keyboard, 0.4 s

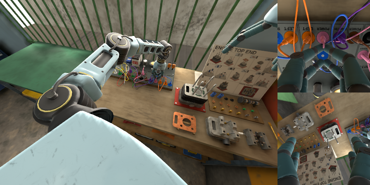R 353 172 272, 0 100 0, -74 0 68, 112, tips 19 -66 131, 19 66 131, -19 66 131, -19 -66 131. L 140 516 539, -4 100 2, -96 -5 29, 0, tips 18 6 131, 19 -7 131, -19 -6 131, -19 7 131. Base. Head 43 54. Camera 1398, 0 81 59, 100 0 0

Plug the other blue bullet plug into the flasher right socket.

L> d1 r14 w1 i2 l2 z15 thumb 0 8 1 index 0 -11 2 middle 0 -10 2 ring 0 8 2
